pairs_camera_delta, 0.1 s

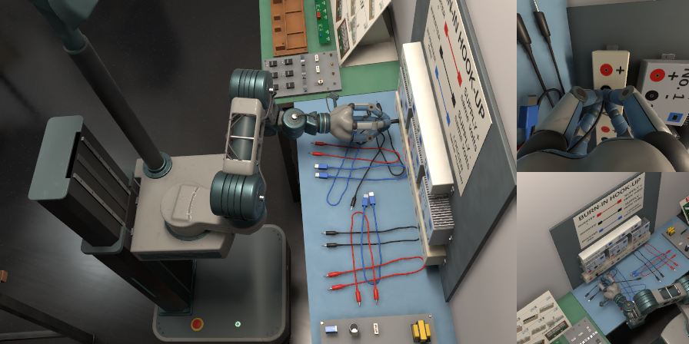R 361 -144 1497, 100 -2 3, 4 28 -96, 1, tips 0 -7 157, 8 0 157, 0 12 157, -9 0 158. Base. Camera 1377, -16 -47 -87

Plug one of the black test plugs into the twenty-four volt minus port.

position x=-5 y=+0 z=-1 rotation rx=+0.0 ry=-0.6 rz=+0.3 grip=+14 thumb thumb_x=+0 thumb_y=-7 thumb_z=+0 index index_x=+6 index_y=+0 index_z=+0 middle middle_x=+0 middle_y=+1 middle_z=+0 ring ring_x=-5 ring_y=+0 ring_z=-1 | base forward=+0 left=+0 turn_left=+0.0
